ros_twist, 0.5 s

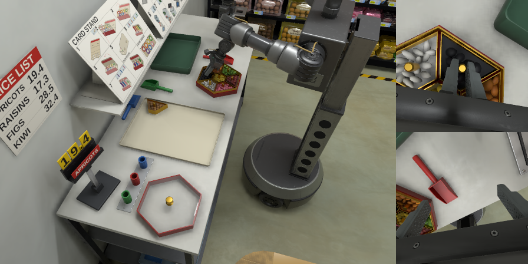R 589 -241 204, 0 0 -100, -17 -98 0, 110. L 584 58 55, 43 24 -87, 48 -88 0, 13. Base. Camera 69 1313 1186, 26 -57 -78, -91 -41 -1

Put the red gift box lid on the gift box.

right_twist: {linear: {x: 0.000, y: 0.000, z: 0.000}, angular: {x: 0.00, y: 0.00, z: 0.00}}
right_gripper: {position: 0.110}
left_twist: {linear: {x: -0.001, y: -0.001, z: 0.003}, angular: {x: 0.00, y: 0.00, z: 0.00}}
left_gripper: {position: 0.032}
cmd_vel: {linear: {x: 0.000, y: 0.000}, angular: {z: 0.000}}
